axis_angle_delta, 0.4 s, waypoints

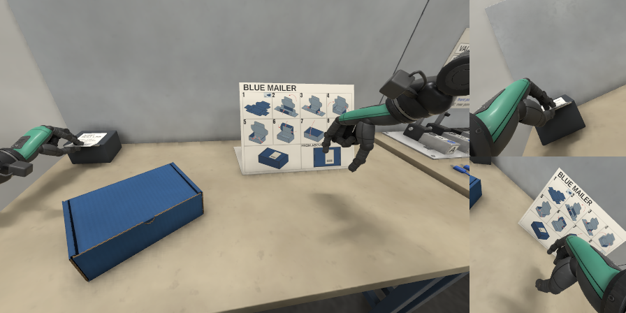R 532 -319 166, -1 7 -100, 98 19 0, 41, tips 15 8 124, 15 85 126, 6 44 74, -10 41 66, -22 39 59. L 784 370 86, 72 -35 -60, -63 1 -77, 0, tips 15 -38 124, 24 -50 126, 7 -53 125, -10 -40 60, -21 -39 54. Base. Camera 224 -16 378, 83 -16 -53, -16 -99 5

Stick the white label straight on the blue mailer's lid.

right position: 0.1 0.0 0.1; gripper: 4.1; thumb: 0.0 -0.1 0.0; index: 0.0 0.0 0.0; middle: 0.0 0.0 0.0; ring: 0.0 0.0 -0.1; little: 0.0 0.0 0.0
left position: 0.4 0.1 1.4; rotation: 0.26 0.92 -0.29 0.1; gripper: 0.0; thumb: 0.1 -0.6 -0.2; index: -0.2 0.5 -0.2; middle: 0.0 0.3 -0.2; ring: 0.0 0.0 -0.1; little: 0.0 -0.1 -0.1
base: 0.1 0.0 0.0
